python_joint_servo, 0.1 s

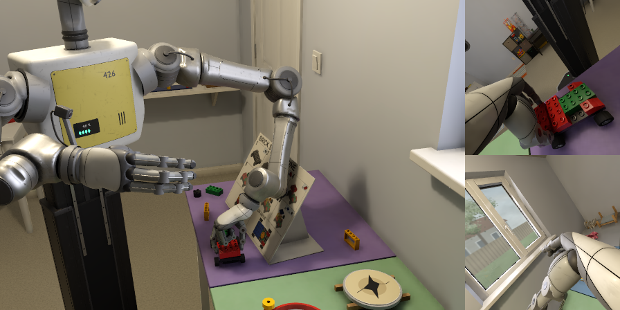R joints 34 48 -9 111 -112 41 -109, 635 -121 555, 22 94 -25, 97 -18 17, 104, tips 9 -10 133, 25 112 135, 7 113 135, -11 113 131. L joints 46 69 -102 103 -56 30 64, 341 247 57, 8 -6 -99, 47 88 -2, 36, tips 13 -16 134, 15 -88 135, 7 -48 68, -11 -46 60. Torso joints 828. Base. Camera 1247 -518 879, -69 60 -40, 67 74 -4
right.servo_j([0.590, 0.842, -0.163, 1.941, -1.961, 0.715, -1.899])
right.gripper.move(0.104)
right.move_thumb(0.009, -0.010, 0.133)
right.move_index(0.025, 0.112, 0.135)
right.move_middle(0.007, 0.113, 0.135)
right.move_ring(-0.011, 0.113, 0.131)
left.servo_j([0.802, 1.202, -1.776, 1.790, -0.973, 0.524, 1.108])
left.gripper.move(0.036)
left.move_thumb(0.013, -0.016, 0.134)
left.move_index(0.015, -0.088, 0.135)
left.move_middle(0.007, -0.048, 0.068)
left.move_ring(-0.011, -0.046, 0.060)
torso.move(0.828)
base.move(0.000, 0.000, 0.000)

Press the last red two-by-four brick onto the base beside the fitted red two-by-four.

right.servo_j([0.591, 0.842, -0.163, 1.942, -1.962, 0.716, -1.898])
left.servo_j([0.803, 1.208, -1.774, 1.796, -0.970, 0.528, 1.108])
left.gripper.move(0.021)
left.move_thumb(0.023, -0.057, 0.122)
left.move_index(0.020, -0.048, 0.124)
left.move_ring(-0.011, -0.045, 0.061)
